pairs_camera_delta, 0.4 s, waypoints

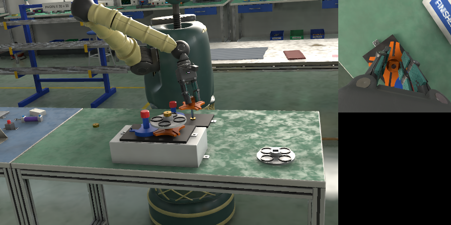R 104 -61 1918, 23 97 -6, -93 21 -30, 31. Base. Camera 721, -9 -94 -34

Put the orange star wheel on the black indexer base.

position x=+0 y=+7 z=+2 grip=-9 | base forward=+0 left=+0 turn_left=+0.0
